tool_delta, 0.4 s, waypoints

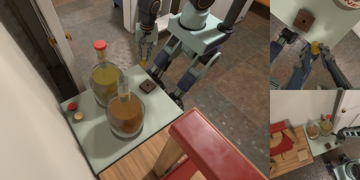R 54 624 636, -1 100 0, -100 -1 0, 24. Base. Camera 790, 1 83 56, 100 -1 0

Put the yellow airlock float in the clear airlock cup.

R548514342500500503476 B500500500
